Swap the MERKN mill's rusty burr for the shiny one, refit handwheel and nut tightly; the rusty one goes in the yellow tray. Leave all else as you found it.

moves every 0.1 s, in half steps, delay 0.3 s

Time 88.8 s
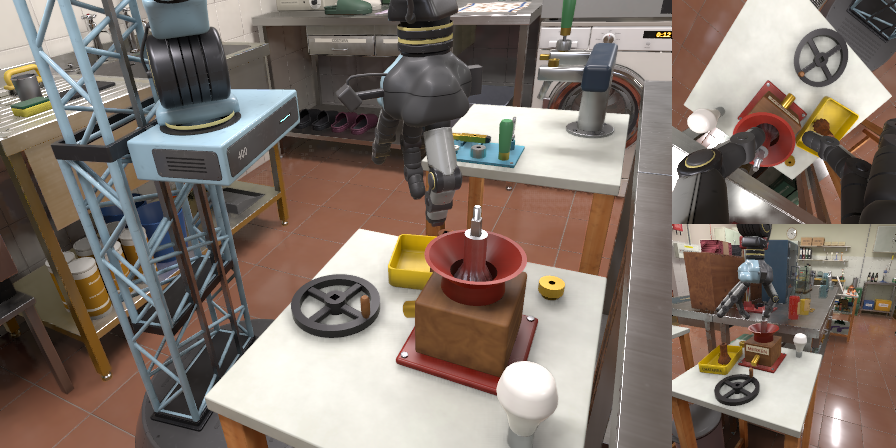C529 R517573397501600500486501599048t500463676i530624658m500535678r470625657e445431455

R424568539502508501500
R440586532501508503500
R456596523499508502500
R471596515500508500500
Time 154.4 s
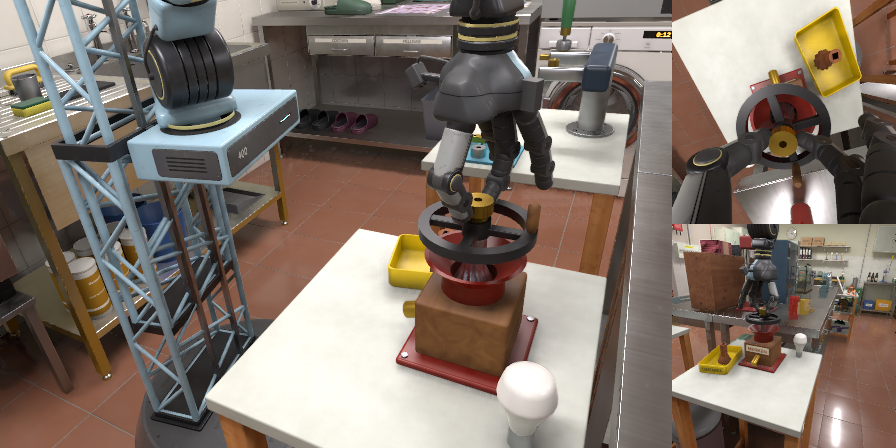C529 R537571387500600501577500564028t500473675i530599675m500524677r470599675e462438448

R501498498500520500500
R500498500498528499500
R501498498497534501500
R500498500499526502500
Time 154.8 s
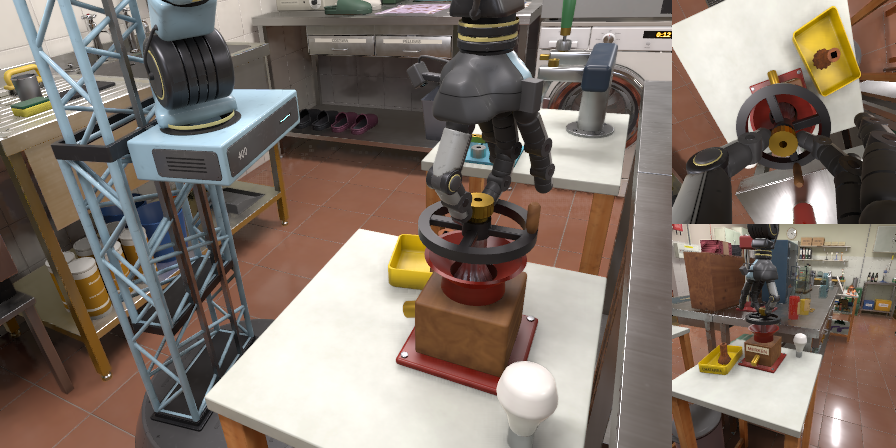C529 R537571387499600501580500559028t500473675i530597676m500524677r470597676e463438448

hold
R500498500
hold
hold
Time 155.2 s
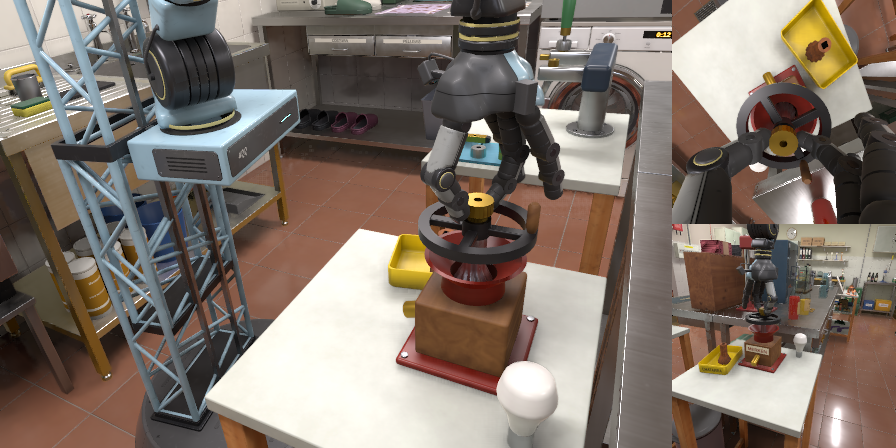C529 R537571387499600500588500547027t500473675i530597676m500524677r470597676e463438449

hold
hold
R500496500
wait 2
Rt500514495m500479492
Rt500501500m500499500
Rt500499500m500501500
R500496500
Rt500500499
Rt500499500m500500499
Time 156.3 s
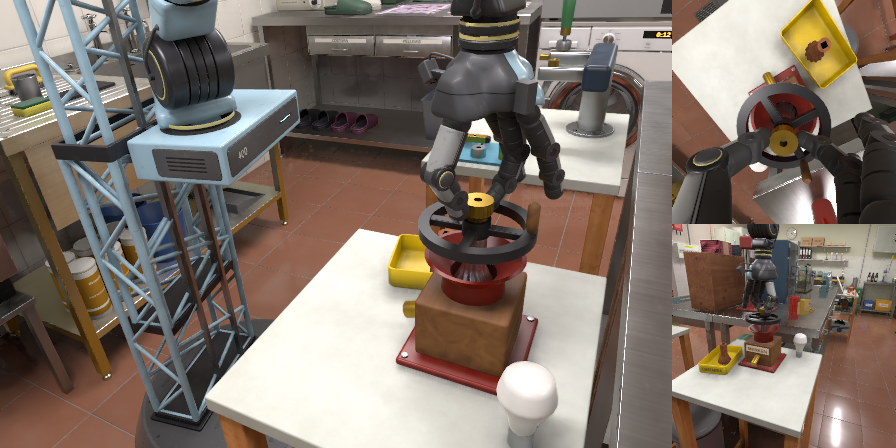C529 R537571387499600500588500547031t500472676i530597676m500526678r470597676e463437449

Rt500496500i500502499m500504500r500502499
Rt500490500i500514492m500510500r500514492
Rt500487500i500520487m500513501r500520487
Rt500489500i500520487m500512500r500520487
Ri500513490m500507500r500514490
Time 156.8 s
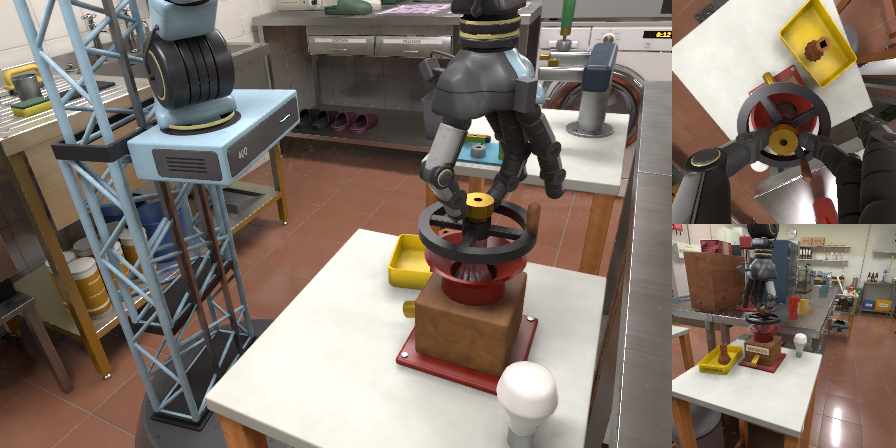C529 R537571387499600500589501546036t500469675i530598675m500528677r470598675e464437449

Ri500509493r500509493
Ri500505495r500505496
hold
Ri500501499r500502498
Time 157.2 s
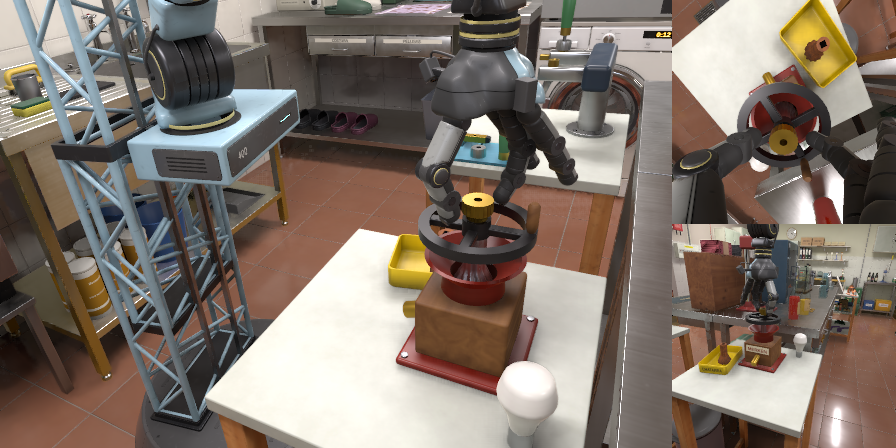C529 R537571387499600500589501546060t500458675i530620661m500541678r470621660e464437449

Ri500505496
Ri500505496r500502498
Rr500503497
R500494500
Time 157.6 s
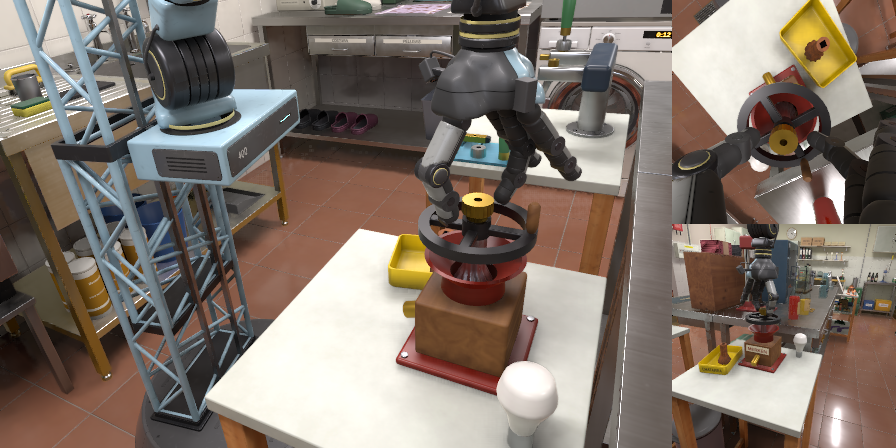C529 R537571387499600500589501546061t500457675i530621661m500541678r470623659e464437449

R500484500
R499464502
R499440502
R500424500
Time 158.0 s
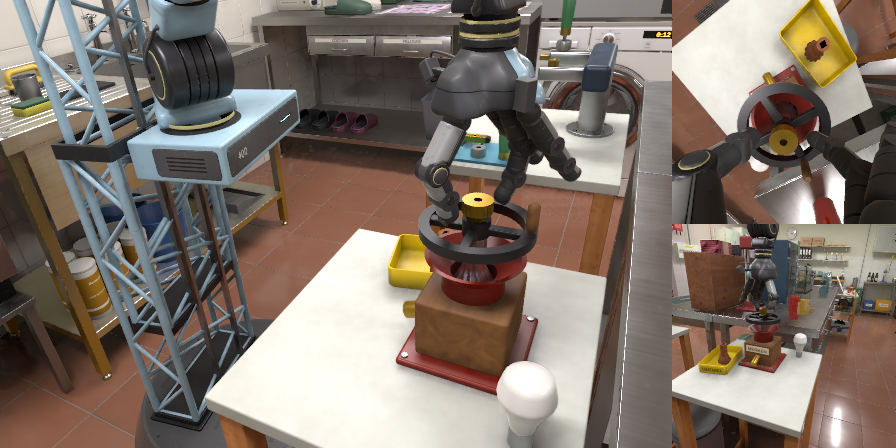C529 R537570387499600500589501546061t500457675i530624658m500541678r470622659e463437450

R500420500
R503432499
R502454501
R500476500
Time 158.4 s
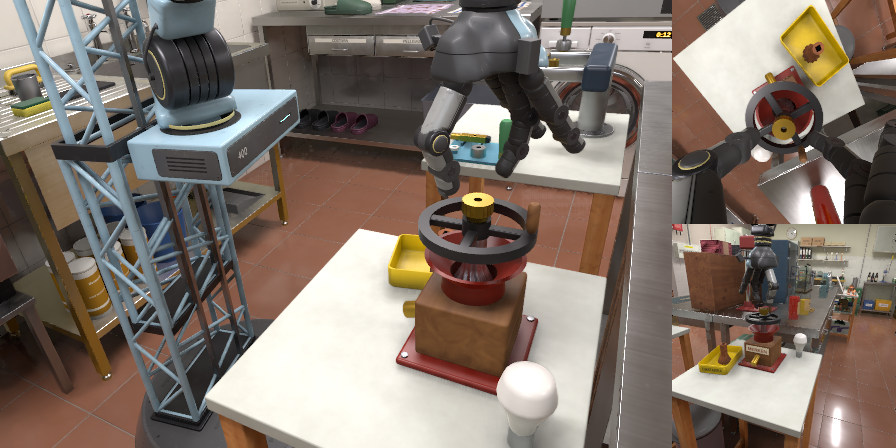C529 R537557387499600500589501546061t500457675i530623658m500541678r470622659e459434455

R500492500
R500498500
hold
hold
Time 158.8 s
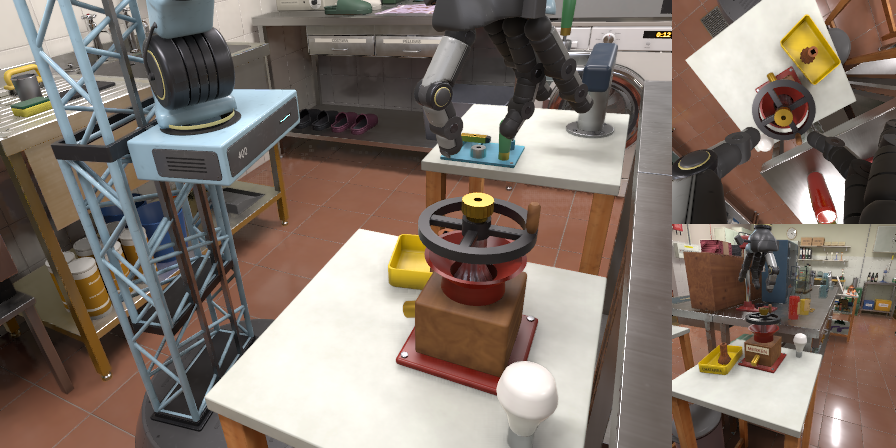C529 R537549387499600500589501546061t500457675i530623658m500541678r470622659e458433457

hold
hold
R500502500
hold
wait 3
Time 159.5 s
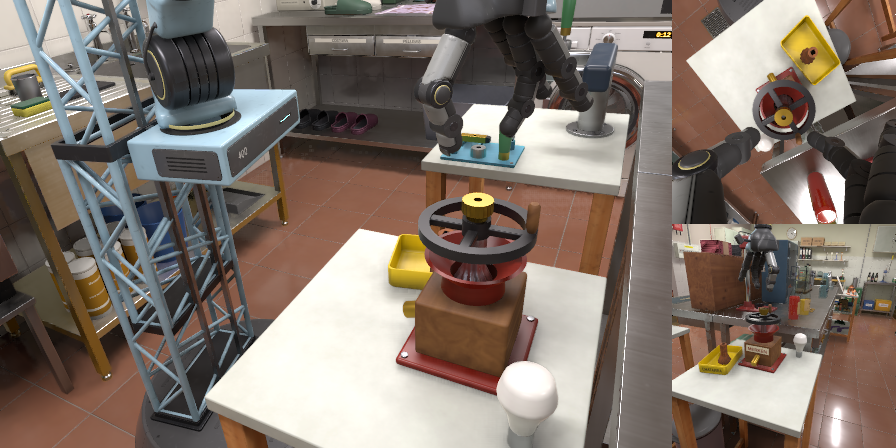C529 R537549387499600500589501546061t500457675i530623658m500541678r470622659e458433457

hold
hold
hold
hold
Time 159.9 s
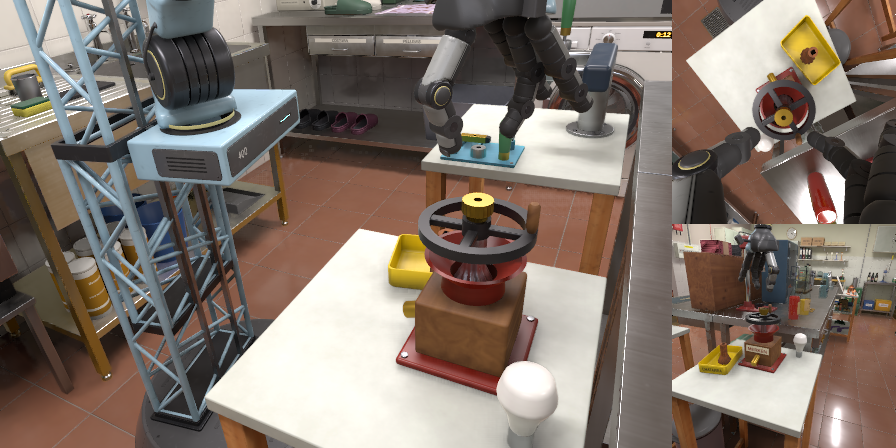C529 R537549387499600500589501546061t500457675i530623658m500541678r470622659e458433457

hold
hold
hold
hold
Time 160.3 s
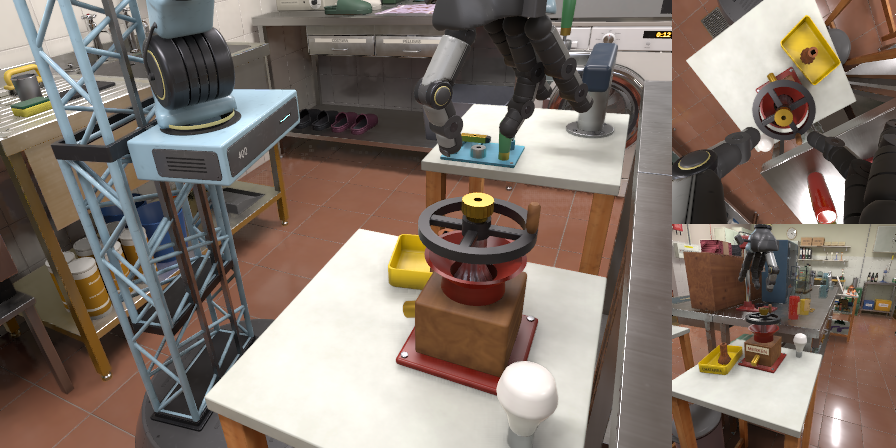C529 R537549387499600500589501546061t500457675i530623658m500541678r470622659e458433457

done
